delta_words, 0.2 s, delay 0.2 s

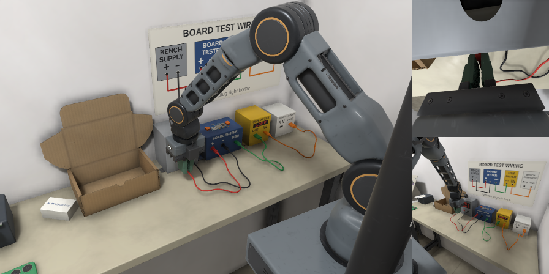R -58 560 772, -4 100 6, 83 0 56, 8. Base. Camera 623, 0 51 86, 100 0 0

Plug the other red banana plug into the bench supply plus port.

R right 4 down 7 away 5 cw 3 close 8 B500500500
